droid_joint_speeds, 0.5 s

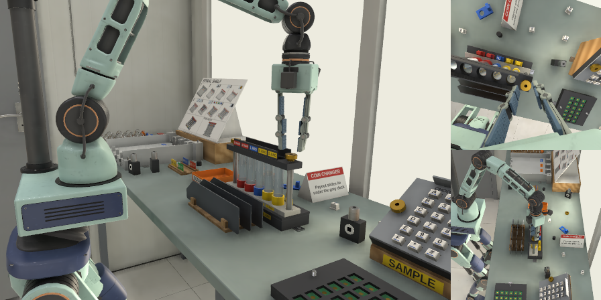R joints 11 20 -15 93 6 67 117, 481 -191 221, 0 0 -100, 57 -82 0, 35. Torso joints 355. Base. Camera -27 -887 383, 42 88 -21, 90 -43 0

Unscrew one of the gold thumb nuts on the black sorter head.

[-0.10, 0.04, -0.12, 0.06, 0.06, -0.08, 1.16, 0.75, 0.002, 0.000, 0.000, 0.000]
